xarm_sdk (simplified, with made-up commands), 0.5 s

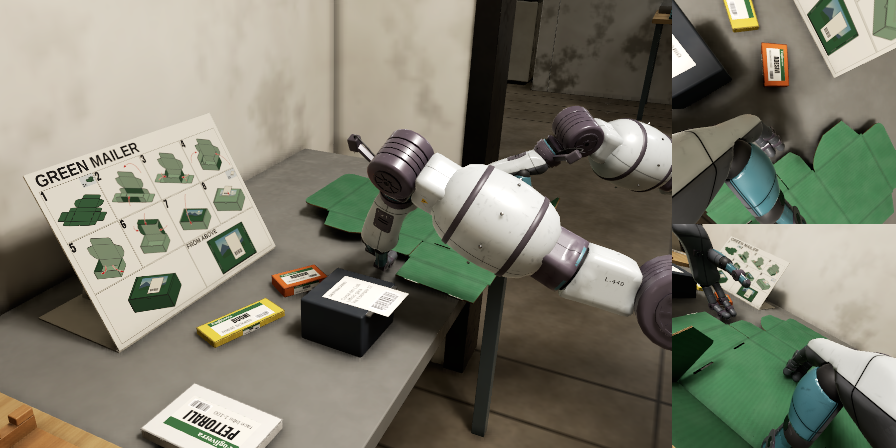R 772 -37 28, 12 17 -98, 97 16 15, 100, tips 22 -2 153, 30 118 154, 6 118 155. L 897 204 88, 8 -92 -37, -24 -38 89, 105, tips 21 5 153, 30 -121 155, 5 -120 154. Base. Camera 482 1243 596, 42 -80 -42, -88 -47 0
right.set_servo_cartesian([772.3, -36.6, 27.6, 171.2, -8.5, 100.8])
right.set_gripper_position(713)
right.move_thumb(21.9, -2.0, 153.3)
right.move_index(29.6, 118.0, 154.3)
right.move_middle(5.7, 118.3, 154.9)
left.set_servo_cartesian([896.8, 204.5, 87.9, 112.6, -14.6, -1.1])
left.set_gripper_position(752)
left.move_thumb(21.2, 5.2, 153.3)
left.move_index(29.8, -120.7, 154.6)
left.move_middle(5.4, -120.2, 154.4)
base.move(0.0, 0.0, 0.0)

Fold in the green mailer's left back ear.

right.set_servo_cartesian([766.2, -36.5, 15.6, 160.6, -6.8, 102.1])
right.set_gripper_position(711)
right.move_thumb(21.2, -2.2, 153.7)
right.move_index(29.4, 117.6, 154.8)
right.move_middle(5.7, 117.5, 155.3)
left.set_servo_cartesian([898.1, 204.4, 86.4, 112.6, -14.5, -1.1])
left.set_gripper_position(750)
left.move_thumb(21.2, 5.1, 153.3)
left.move_index(29.8, -120.4, 154.6)
left.move_middle(5.5, -120.3, 154.4)
